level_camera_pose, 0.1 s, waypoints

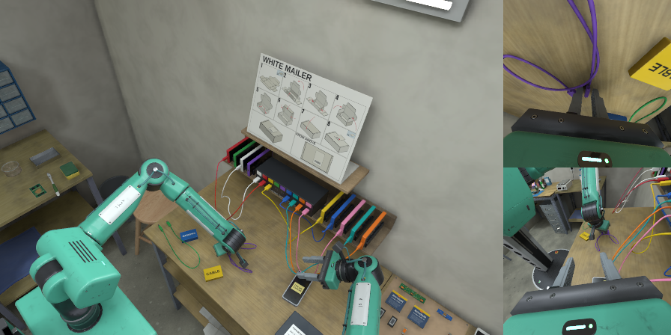R 161 1006 587, -81 48 35, 40 0 92, 51. L -121 1241 814, -22 88 42, -88 0 -47, 18. Base. Camera 1256, -1 69 72, 100 1 0
R540751397419548535540500592051 L470810453478588542412500453018 B500500500

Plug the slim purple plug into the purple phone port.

R540752397 L470811453478588542412500453018
